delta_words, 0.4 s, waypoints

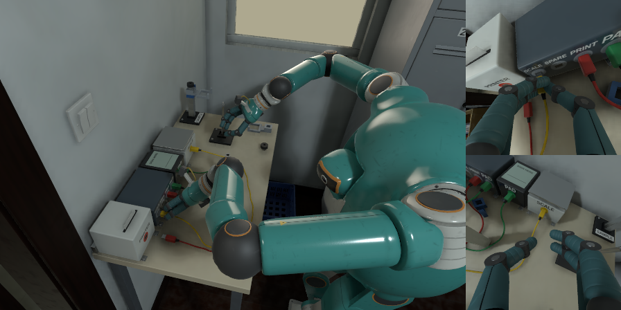R 4 616 854, -70 71 0, -23 -22 95, 20, tips 0 -19 145, 12 18 147, -12 19 147. L -155 694 549, -72 69 -3, 39 44 81, 0, tips 0 9 145, 12 2 142, -12 -14 147. Base. Camera 745, 3 65 76, 100 -4 0

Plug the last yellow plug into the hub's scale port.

R left 1 open 1t500500500i500499500m500500500 L left 3 tipaway 0t500473483i500514491m500533481 B500500500
